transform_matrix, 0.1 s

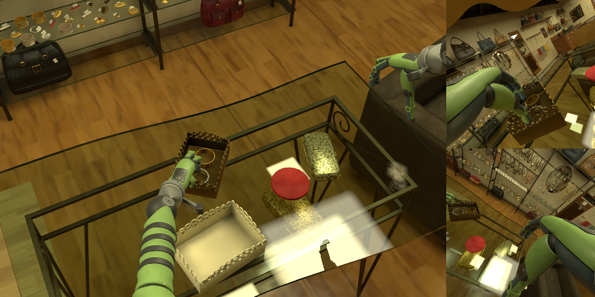R 656 -275 419, 0 0 -100, 100 0 0, 118, tips 15 -28 141, 23 110 144, 6 110 144. L 880 174 102, 40 -34 -85, -65 54 -53, 37, tips 15 -15 146, 23 -67 144, 6 -67 144. Camera 48 488 1317, 57 -28 -78, -45 -89 -1
right matrix: 0.000 1.000 -0.002 0.656 1.000 0.000 0.000 -0.275 0.000 -0.002 -1.000 0.419; gripper: 0.118; thumb: 0.015 -0.028 0.141; index: 0.023 0.110 0.144; middle: 0.006 0.110 0.144
left matrix: -0.641 -0.653 0.404 0.880 -0.768 0.543 -0.340 0.174 0.002 -0.528 -0.849 0.102; gripper: 0.037; thumb: 0.015 -0.015 0.146; index: 0.023 -0.067 0.144; middle: 0.006 -0.067 0.144

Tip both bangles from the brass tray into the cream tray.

right matrix: 0.000 1.000 -0.001 0.656 1.000 0.000 0.000 -0.275 0.000 -0.001 -1.000 0.419
left matrix: -0.644 -0.652 0.401 0.880 -0.765 0.544 -0.344 0.174 0.006 -0.529 -0.849 0.065; gripper: 0.028; thumb: 0.015 -0.020 0.146; index: 0.023 -0.062 0.144; middle: 0.006 -0.063 0.144
